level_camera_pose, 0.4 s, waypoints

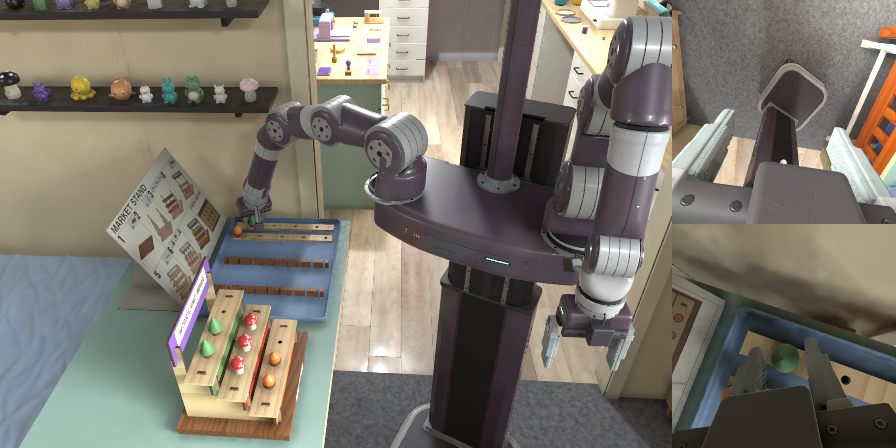R -298 1008 1444, -23 83 51, 91 0 40, 41. L 377 741 627, 0 100 0, -100 0 9, 94. Base. Camera 1054, -2 59 81, 100 4 0
R426752611477583551591500540041 L594685407500600500400500509094 B500500500

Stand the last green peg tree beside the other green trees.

R425755611477583551591500541041
